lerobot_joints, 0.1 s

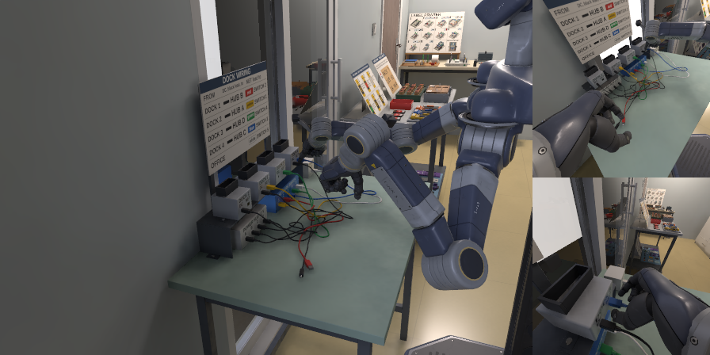R joints 10 61 -53 57 -7 -97 127, 692 -227 145, 54 -9 -84, -3 -100 8, 15, tips 14 26 124, 15 68 125, 6 44 74, -10 41 65, -21 39 59. L joints 79 58 -41 109 95 -107 4, 363 302 273, -15 -34 -93, -91 42 -1, 15, tips 15 -26 124, 15 -68 126, 6 -43 74, -10 -40 66, -21 -39 59. Torso joints 551. Base. Camera 113 1240 714, 42 -83 -38, -90 -43 -6
{"right_j1.pos": 9.7, "right_j2.pos": 60.9, "right_j3.pos": -52.9, "right_j4.pos": 57.0, "right_j5.pos": -7.3, "right_j6.pos": -97.2, "right_j7.pos": 126.7, "right_grip.pos": 16, "right_thumb_x.pos": 14.4, "right_thumb_y.pos": 25.7, "right_thumb_z.pos": 124.1, "right_index_x.pos": 15.2, "right_index_y.pos": 68.3, "right_index_z.pos": 125.3, "right_middle_x.pos": 6.3, "right_middle_y.pos": 43.5, "right_middle_z.pos": 74.2, "right_ring_x.pos": -10.2, "right_ring_y.pos": 40.6, "right_ring_z.pos": 65.4, "right_little_x.pos": -21.2, "right_little_y.pos": 39.4, "right_little_z.pos": 58.8, "left_j1.pos": 79.2, "left_j2.pos": 58.3, "left_j3.pos": -41.0, "left_j4.pos": 108.8, "left_j5.pos": 95.2, "left_j6.pos": -107.2, "left_j7.pos": 3.5, "left_grip.pos": 15, "left_thumb_x.pos": 14.9, "left_thumb_y.pos": -26.1, "left_thumb_z.pos": 124.1, "left_index_x.pos": 15.1, "left_index_y.pos": -68.2, "left_index_z.pos": 125.8, "left_middle_x.pos": 6.2, "left_middle_y.pos": -43.3, "left_middle_z.pos": 73.8, "left_ring_x.pos": -9.8, "left_ring_y.pos": -40.1, "left_ring_z.pos": 66.2, "left_little_x.pos": -21.1, "left_little_y.pos": -38.7, "left_little_z.pos": 59.3, "t1.pos": 550.8, "forward.pos": 0.0, "left.pos": 0.0, "turn_left.pos": 0.0}

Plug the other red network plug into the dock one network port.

{"right_j1.pos": 11.6, "right_j2.pos": 60.1, "right_j3.pos": -52.8, "right_j4.pos": 63.7, "right_j5.pos": -7.7, "right_j6.pos": -101.8, "right_j7.pos": 124.8, "right_grip.pos": 15, "right_thumb_x.pos": 14.7, "right_thumb_y.pos": 25.5, "right_thumb_z.pos": 124.0, "right_index_x.pos": 15.0, "right_index_y.pos": 68.3, "right_index_z.pos": 125.6, "right_middle_x.pos": 6.1, "right_middle_y.pos": 43.9, "right_middle_z.pos": 74.5, "right_ring_x.pos": -10.3, "right_ring_y.pos": 40.1, "right_ring_z.pos": 65.6, "right_little_x.pos": -20.8, "right_little_y.pos": 39.5, "right_little_z.pos": 59.0, "left_j1.pos": 79.2, "left_j2.pos": 58.3, "left_j3.pos": -41.0, "left_j4.pos": 108.9, "left_j5.pos": 95.2, "left_j6.pos": -107.2, "left_j7.pos": 3.5, "left_grip.pos": 15, "left_thumb_x.pos": 14.3, "left_thumb_y.pos": -26.3, "left_thumb_z.pos": 124.2, "left_index_x.pos": 15.1, "left_index_y.pos": -67.7, "left_index_z.pos": 126.0, "left_middle_x.pos": 6.5, "left_middle_y.pos": -43.6, "left_middle_z.pos": 73.7, "left_ring_x.pos": -9.9, "left_ring_y.pos": -40.1, "left_ring_z.pos": 65.7, "left_little_x.pos": -20.9, "left_little_y.pos": -38.6, "left_little_z.pos": 59.2, "t1.pos": 550.8, "forward.pos": 0.1, "left.pos": 0.0, "turn_left.pos": 0.0}
